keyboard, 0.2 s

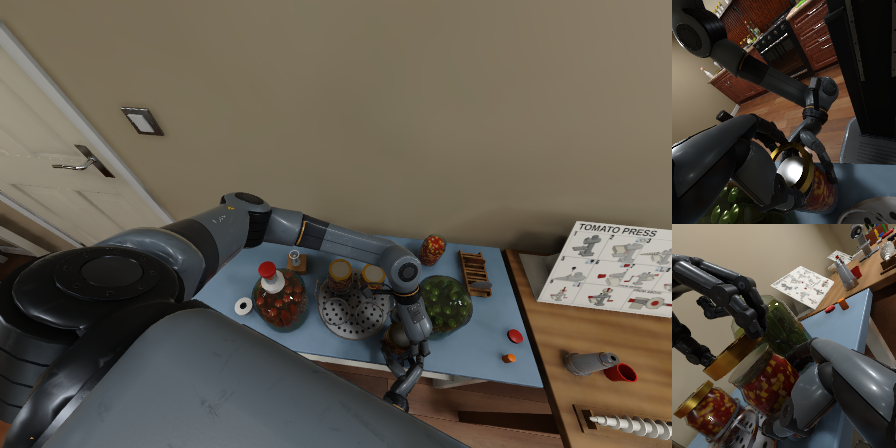R 182 775 152, -20 22 95, 98 0 21, 74, tips 17 2 124, 28 92 125, 6 93 125, -13 40 67. L 175 677 150, 0 100 1, -46 -1 89, 65, tips 17 -6 124, 27 -88 125, 6 -88 124, -14 -42 57. Base. Head 25 53. Camera 833, 0 80 60, 100 0 0

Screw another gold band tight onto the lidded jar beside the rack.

R> x15 thumb 0 13 -1 index 0 -4 0 middle 0 3 0 L> x15 ring 0 -1 0
